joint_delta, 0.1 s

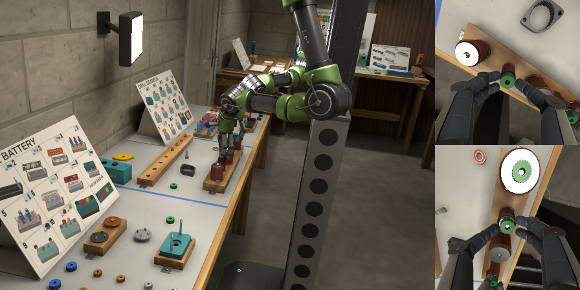R joints -53 -33 119 -26 -55 -137, 242 -68 105, -2 -1 -100, -95 -33 2, 26, tips 0 -22 145, 12 21 147, -12 21 146. L joints -29 -36 120 25 -53 138, 240 92 105, -2 2 -100, 48 -88 -2, 23, tips 0 21 145, 12 -19 146, -12 -20 146. Torso joints 836. Base. Camera -20 1394 648, 20 -91 -36, -97 -24 8

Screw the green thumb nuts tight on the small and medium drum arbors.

R541488504590571335492t500504501i500495500m500496501 L451487503398576683497t500501501i500504501m500504501 B500500500
